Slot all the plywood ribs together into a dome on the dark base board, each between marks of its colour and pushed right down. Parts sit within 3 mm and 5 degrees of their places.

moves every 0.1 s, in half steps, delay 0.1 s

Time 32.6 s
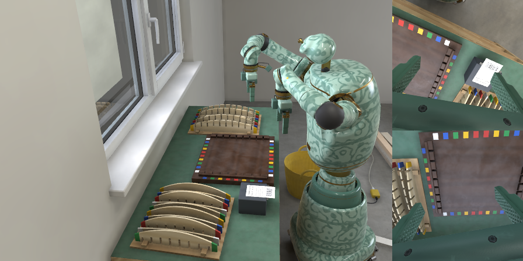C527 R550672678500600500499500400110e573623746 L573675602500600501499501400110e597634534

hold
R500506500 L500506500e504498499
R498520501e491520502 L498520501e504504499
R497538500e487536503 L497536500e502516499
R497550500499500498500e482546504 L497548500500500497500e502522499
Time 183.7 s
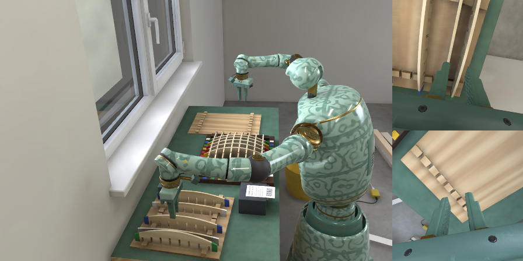C527 R550707753501600499420501561025e622655750 L461712517500600500475500403025e533669514

L500502497
L498516494
L497534490
L496554485
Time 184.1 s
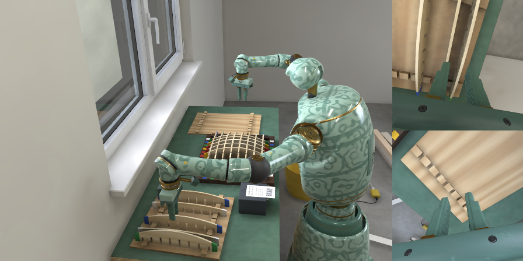C527 R550707753501600499420501561025e622655750 L461715516500600500475500403025e533669514

L494566482
L496566485
L499556493
L502540499
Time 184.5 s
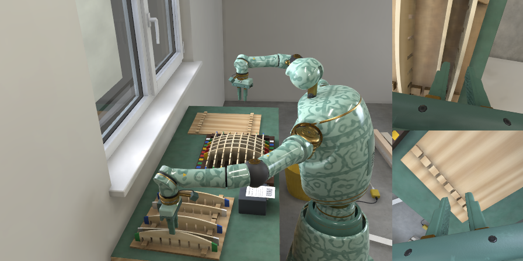C527 R550707753501600499420501561025e622655750 L460729513500600500476500403025e532673514

L502526499
L502514499
hold
hold
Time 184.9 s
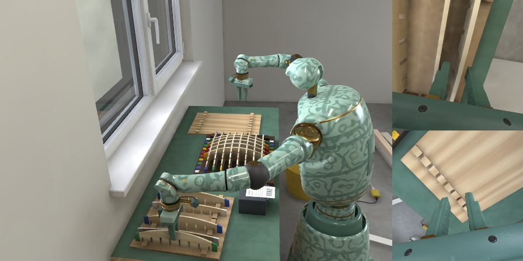C527 R550707753501600499420501561025e622655750 L460734513500600500476500403025e533675514

L500498500500500500475
hold
hold
hold
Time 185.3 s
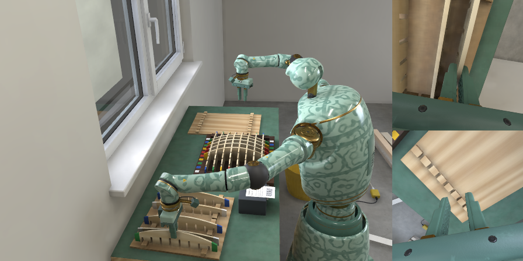C527 R550707753501600499420501561025e622655750 L459734513500600500475500403005e532675514

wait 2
L502476499
L501452502
L504424505
L507406512e501470502
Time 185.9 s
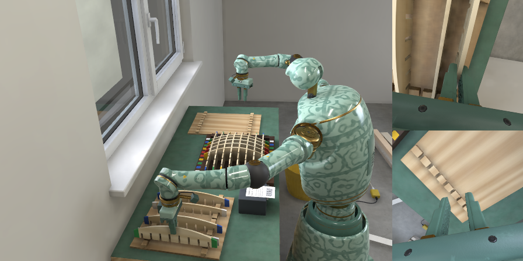C527 R550707753501600499420501561025e622655750 L460727513500600500476500403005e533674514

L518410536e509472493
L534426563
L545454584
L549474596
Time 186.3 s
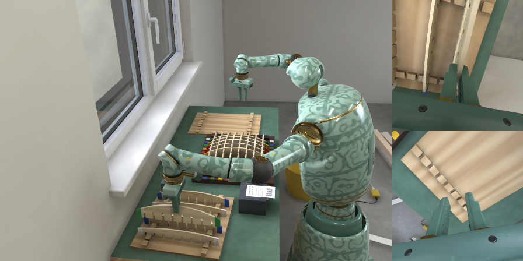C527 R550707753501600499420501561025e622654750 L465710522499600499475499403005e535669512

L555488599502498499500
L557496600
L559500601503498498500
L556500601
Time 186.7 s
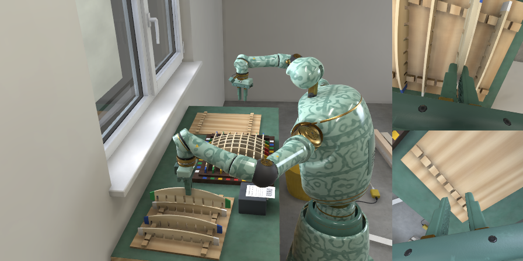C527 R550707753501600499420501561025e622654750 L476708543499600499477499403005e539670509

L556498601
L556498601
L556498601502498499500
L556500601
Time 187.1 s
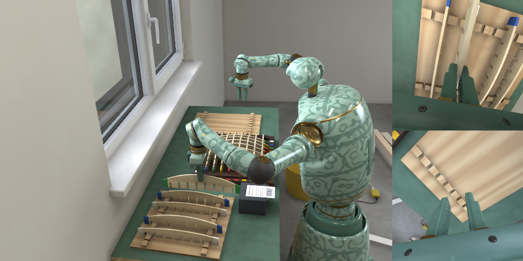C527 R550707753501600500420501561025e622654750 L488708564500600499477499403005e536668511

L556500601e477458536
L559500601503500498500
L557498600503498498500
L557498600
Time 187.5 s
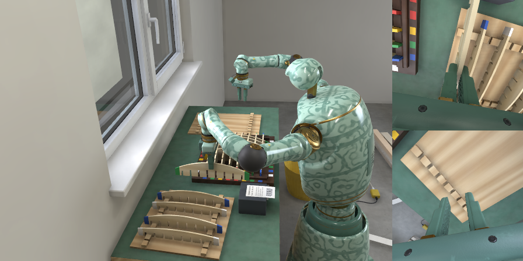C527 R550707754501600500420501561025e622655750 L499708585500600499478499402005e531661518

L556498598502498499500
L556500601
L556500601
L557500600
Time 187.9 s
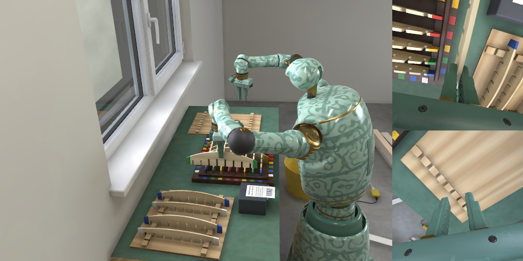C527 R550707753501600500420501561025e622655750 L511708606501600499480499402005e524652532

L557500600503498500500
L556500598
L550504590
L544508580
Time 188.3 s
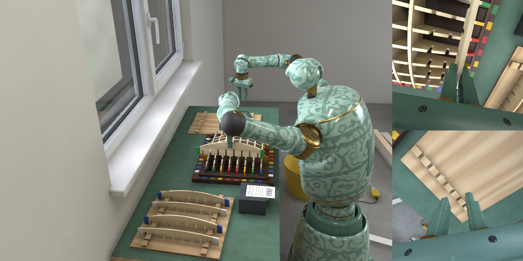C527 R550707753501600500420501561025e622655750 L521708624500600499481499402005e519645552

L533512555
L523512536
L512510519
L505504506502500499500
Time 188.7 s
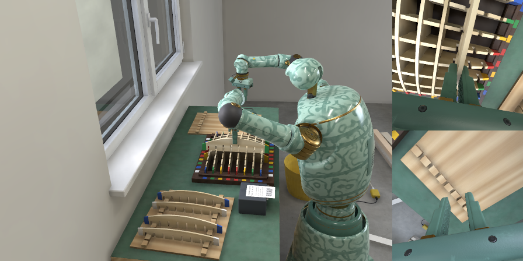C527 R550707753501600500420501561025e622655750 L528711637501600500480500402005e518643566

hold
hold
L499498498
L495498496
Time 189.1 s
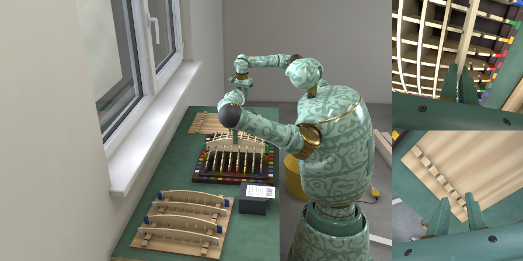C527 R550707753501600499420501561025e622655750 L529711638501600500481501402005e517643566

L496504498
L499512498
L502522499
L502528499
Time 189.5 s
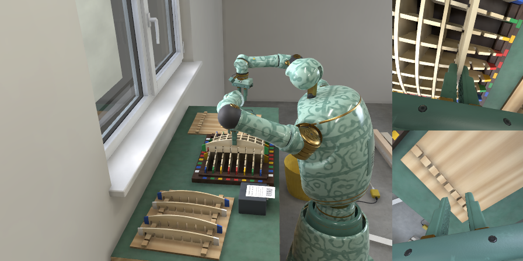C527 R550707753501600499420501561025e622655750 L528713638501600500481501402005e517644566

L502532499
L503532500
L503526500
L502520499
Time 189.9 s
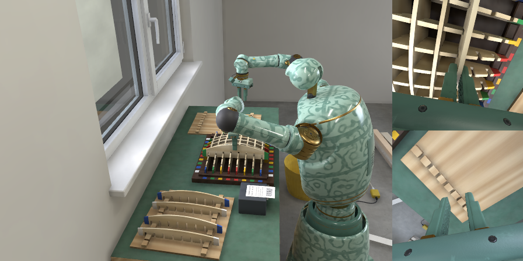C527 R550707753501600499420501561025e622655750 L528720638501600500481500402005e515648567

L502522499500500500500
L502528499
L502530499
L502530499
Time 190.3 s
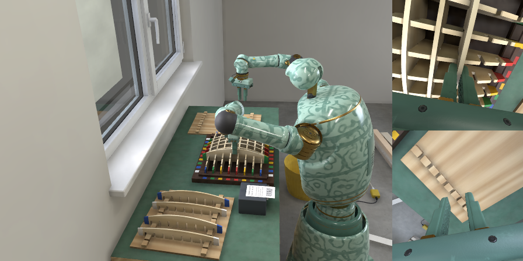C527 R550707753501600499420501561025e622655750 L528725638501600500480500402005e514651568

L503522500
L502516499
hold
hold
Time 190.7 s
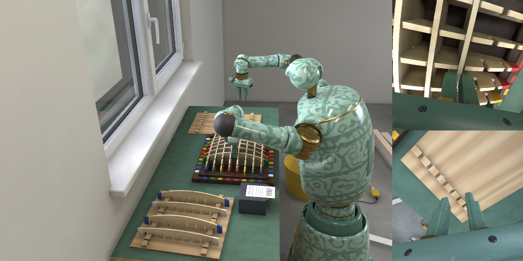C527 R550707753501600499420501561025e622655750 L528730638501600500480501402005e513654569

hold
L502502499
L502500499498500501520
hold
L502500499500500500500
hold
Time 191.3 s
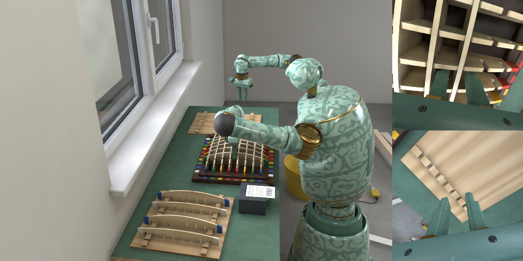C527 R550707753501600499420501561025e622655750 L528730638501600500480500402025e513654569

L502494499
L502478499
L500458500
L498434497
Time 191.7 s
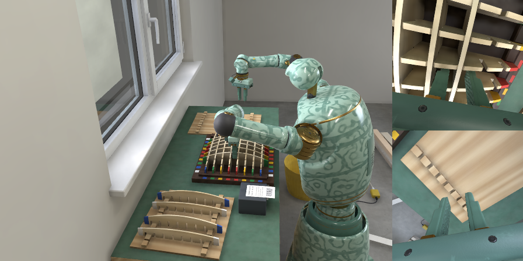C527 R550707753501600499420501561025e622655750 L528728638501600500480500402025e513653569

L491418489
L471426467
L451448444
L438472427
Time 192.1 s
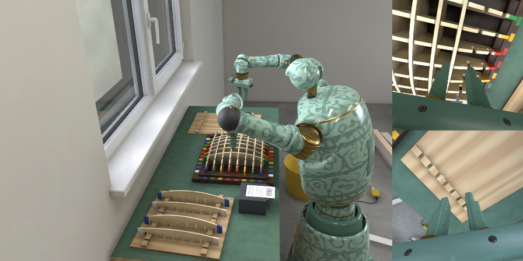C527 R550707754501600499420501561025e622655750 L525713634501600500480500402025e517645563

L433490420
L433500420498502501500
L433504420
L432506419497502500500
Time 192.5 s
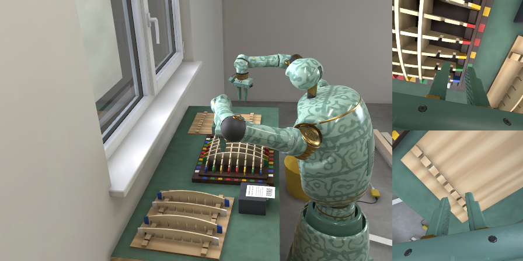C527 R550707753501600499420501561025e622655750 L513709621501600501480501402025e519649546

L432508419497502500500
L432508419498502501500
L432506419498502501500
L432506419498502501500
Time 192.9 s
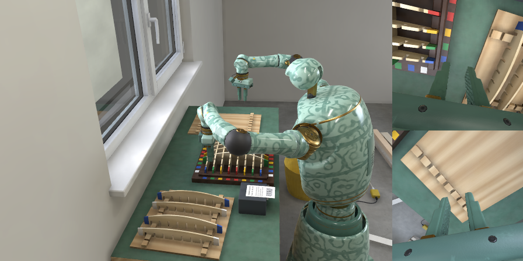C527 R550707753501600499420501561025e622655750 L496710602501600500478501402025e522656534

L433506420498502501500
L439506428
L448506439497502502500
L462504454
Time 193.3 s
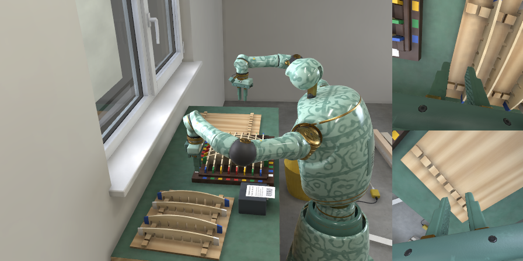C527 R550707753501600499420501561025e622655750 L482711586501600501477501403025e524661527

L474502467498502501500
L486500483
L495500494
hold
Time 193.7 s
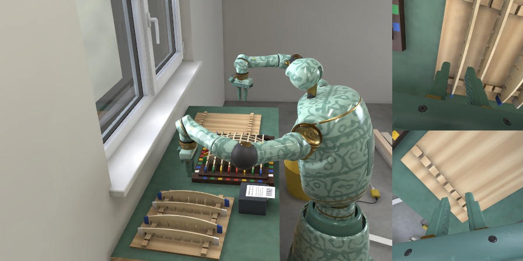C527 R550707753501600499420501561025e622655750 L476712579500600500475500403025e525662525

hold
L502518496
L503540490
L504564482
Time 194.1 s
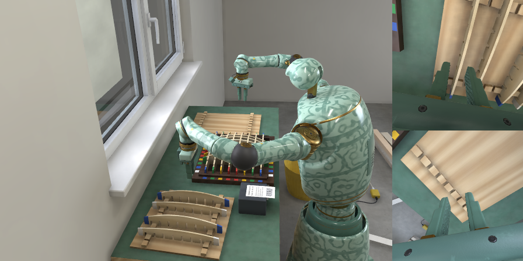C527 R550707753501600499420501561025e622655750 L476715578500600500475500403025e525663525

L504576482
L503574488
L502564493
L502548496
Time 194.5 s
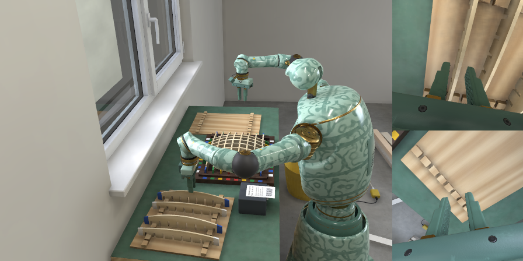C527 R550707753501600499420501561025e622655750 L476729575500600499475500403025e525669522

L503532498
L502516499
hold
hold
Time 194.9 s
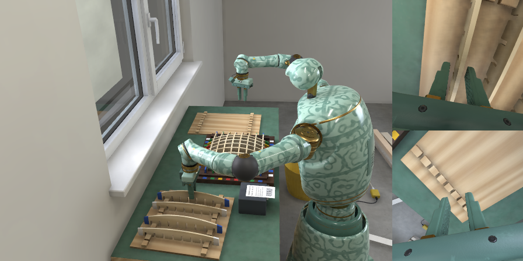C527 R550707753501600499420501561025e622655750 L476737575500600500476500403025e525672522

L501498502500502500475
hold
hold
L502498499
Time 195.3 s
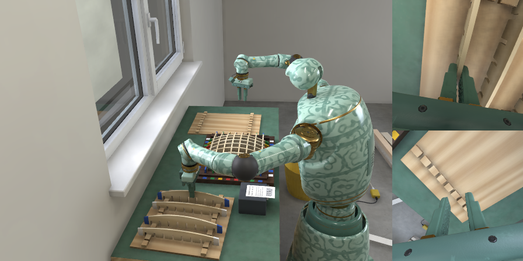C527 R550707753501600499420501561025e622655750 L476737575500600500475500403005e525672522

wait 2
L500478500e501484502
L500454500
L501426502
L502410503
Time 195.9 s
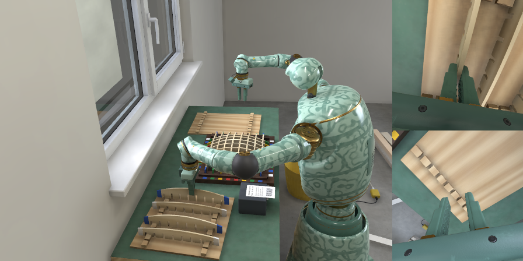C527 R550707753501600499420501561025e622655750 L476732575500600500475500403005e526670522

L512404521500498500500
L523414543
L536436569
L544460585
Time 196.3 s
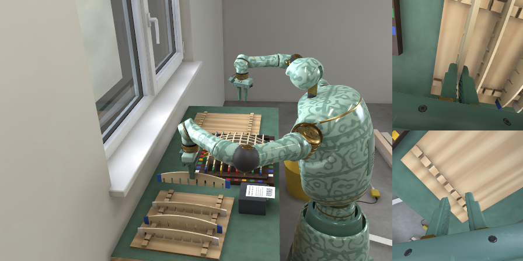C527 R550707753501600500420501561025e622655750 L479713580500600500475500403005e526663524

L550478593500498500500
L551488595
L551494595
L552498596e482468562
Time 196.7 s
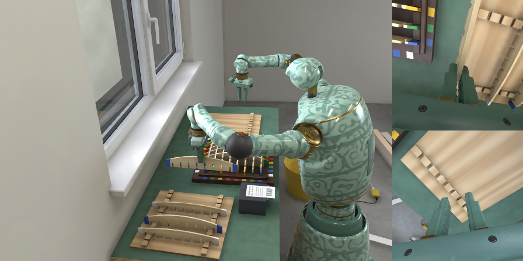C527 R550707753501600500420501561025e622655750 L488708598500600499476499403005e521656534

L552500596502498499500
L551498595
L551498595503498500500
L551498598
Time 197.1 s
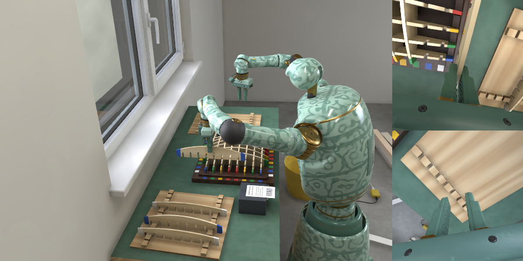C527 R550707754501600500420501561025e622655750 L499708619500600499477499403005e518650549

L549498596
L551500598502498499500
L549500596
L549498596
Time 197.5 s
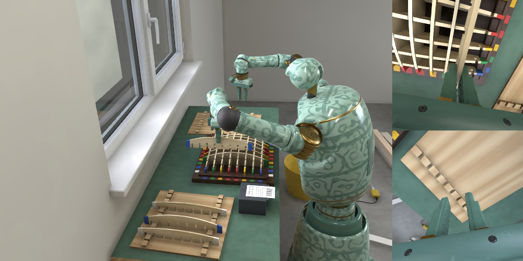C527 R550707753501600500420501561025e622655750 L510708639501600499478499402005e516646568

L551498595503498500500
L551498595
L551498598
L551498598
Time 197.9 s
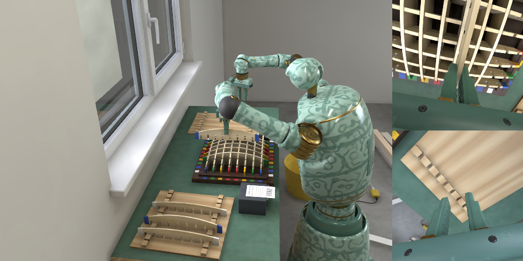C527 R550707753501600500420501561025e622655750 L521708660501600499480500402005e520644588

L549502596501498502500
L548506594
L542516584
L537524570
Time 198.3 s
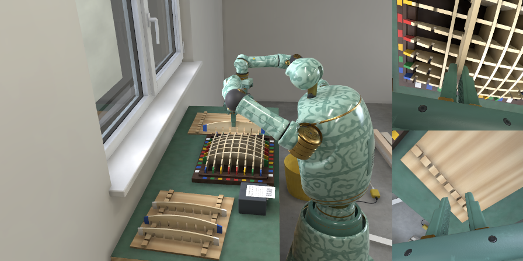C527 R550707753501600500420501561025e622655750 L532709680501600499481499402005e528645608

L523530546e512540539
L511528524503500500500e499538521
L503518508
hold
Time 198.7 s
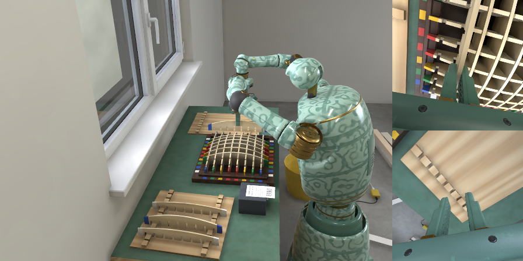C527 R550707754501600499420501561025e622655750 L538714690501600499481499402005e532653618

hold
hold
L503504498
L508510497503500500500
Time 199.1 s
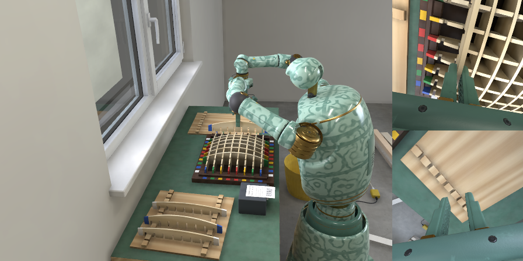C527 R550707754501600499420501561025e622655750 L538715691501600500481500402005e532653618

L506512498
L502512499
L502518499
L502524499
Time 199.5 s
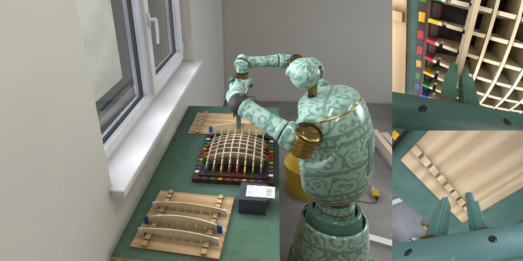C527 R550707753501600499420501561025e622655750 L539719691501600501481501402005e531654618

L502526499
L502526499
L500522500500502500500
L502520499
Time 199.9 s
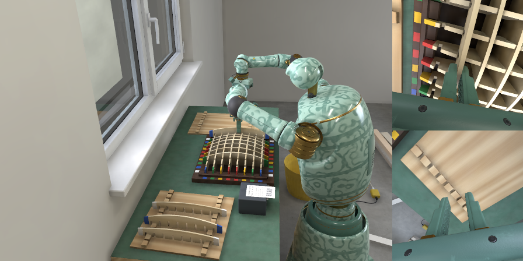C527 R550707754501600499420501561025e622655750 L539724691501600501481501402005e530657618

L502520499
L502522499
L502524499
L502524499
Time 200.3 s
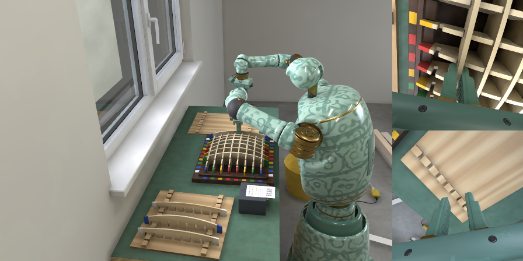C527 R550707753501600499420501561025e622655750 L539729691501600501480501402005e529660619

L500520500
L502514499
L502508499
hold
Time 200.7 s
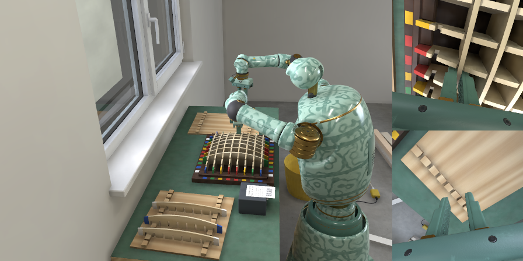C527 R550707753501600500420501561025e622655750 L539732691501600501480501402005e529663619

hold
L502504499
L502502499500500500520
L502500499
hold
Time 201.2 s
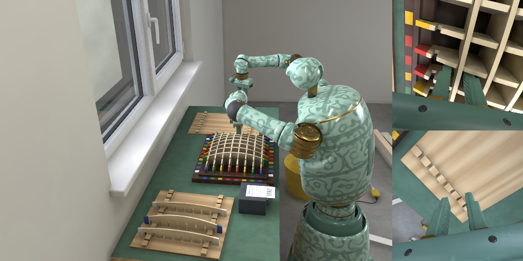C527 R550707753501600499420501561025e622655750 L539732691502600501480501402025e529663619

hold
L502494499
L500476500
L500452500
L500424497
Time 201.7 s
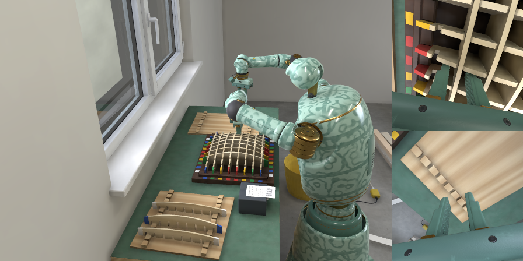C527 R550707754501600499420501561025e622655750 L539731691501600501480501402025e529662619

L498408491
L485416464
L468436433
L457462409
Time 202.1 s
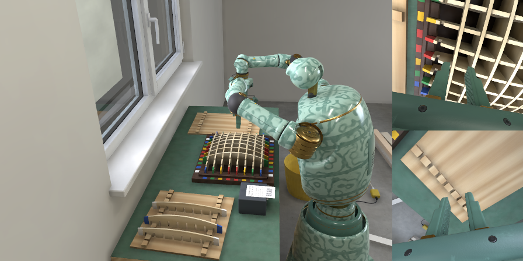C527 R550707754501600499420501561025e622655750 L538714688501600501480502402025e529652614

L455482400
L455496396
L455502396
L455504396497502500500
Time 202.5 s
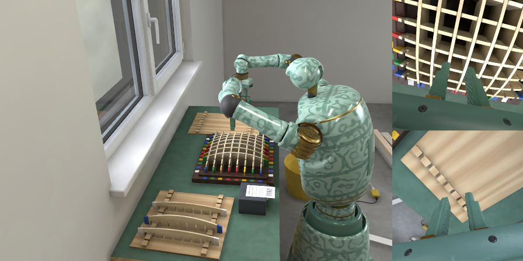C527 R550707753501600499420501561025e622655750 L528708668501600502480502402025e520647594

L455504396
L455504396
L455504396
L453504397
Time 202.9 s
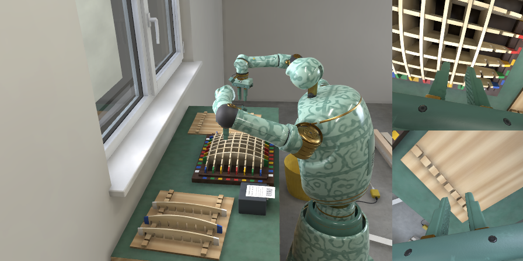C527 R550707754501600499420501561025e622655750 L519709649501600502479502402025e515648572

L453506397497502500500
L455506396
L456504398
L455504396
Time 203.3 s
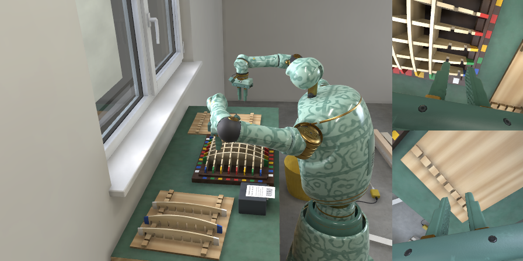C527 R550707753501600499420501561025e622655750 L507710624501600501478501402025e516652551

L453504397
L453504397497502500500
L455504396
L455504396
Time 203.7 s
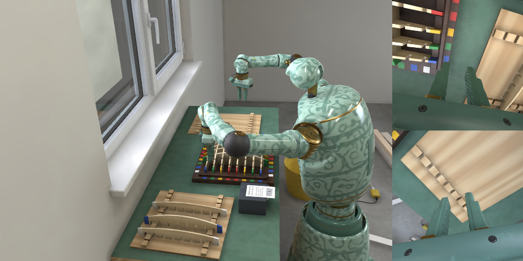C527 R550707753501600499420501561025e622655750 L497710603500600501477501403025e521658533

L453504397
L452506396
L453506394497502500500
L455504396
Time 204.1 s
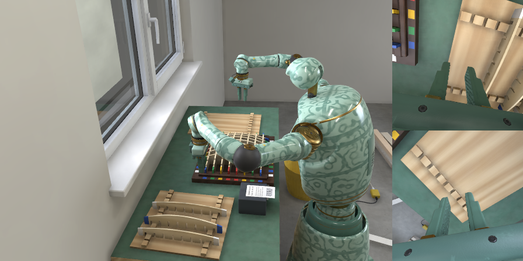C527 R550707753501600499420501561025e622655750 L487711581500600501477501403025e528664521

L453504397
L453504397
L454504399
L459504405
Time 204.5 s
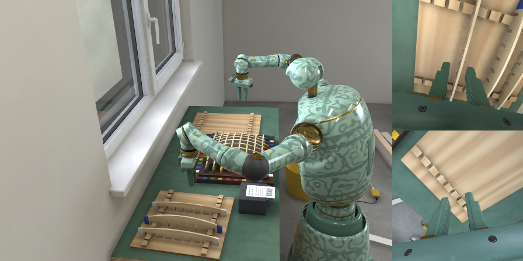C527 R550707753501600499420501561025e622655750 L476712560501600501476501403025e533669514

L463504417497502500500
L472502435
L481500456
L490500477
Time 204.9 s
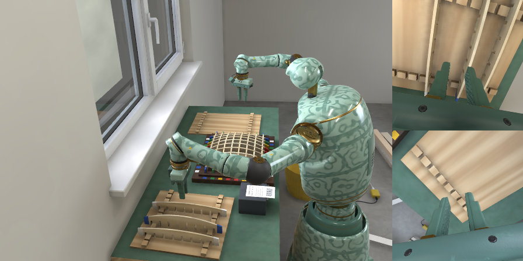C527 R550707753501600499420501561025e622655750 L469712543501600501475501403025e534670513

hold
hold
hold
L499518496
